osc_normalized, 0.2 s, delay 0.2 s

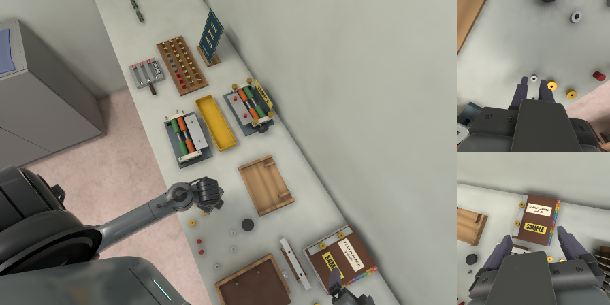R 330 -300 202, 57 0 -82, 0 -100 0, 94. L 256 168 43, 0 0 -100, -99 -15 0, 26. Base. Head 42 69. Camera 202 37 902, 27 24 -93, 66 -75 0

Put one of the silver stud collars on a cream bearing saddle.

[0.000, 0.000, 0.000, 0.000, 0.000, 0.000, -1.00, 0.000, 0.001, -0.047, 0.000, 0.000, 0.000, 0.44, 0.000, 0.000, 0.000, 0.000, 0.000]
